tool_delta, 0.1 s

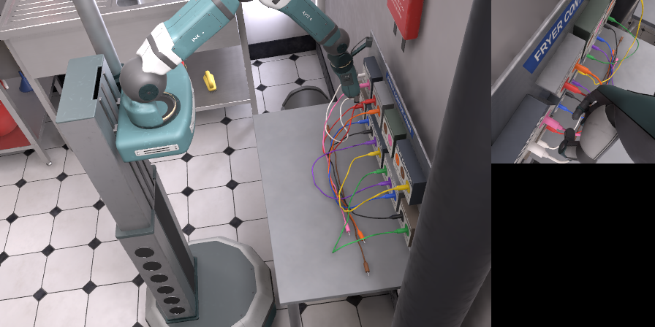R 211 1090 1194, 24 71 66, 5 67 -74, 10, tips 17 29 106, 18 64 108, 6 43 72. Camera 1359, -10 76 64, 99 13 0

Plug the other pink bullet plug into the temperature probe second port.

R492500489500486478505t500497500i499503500m500501502
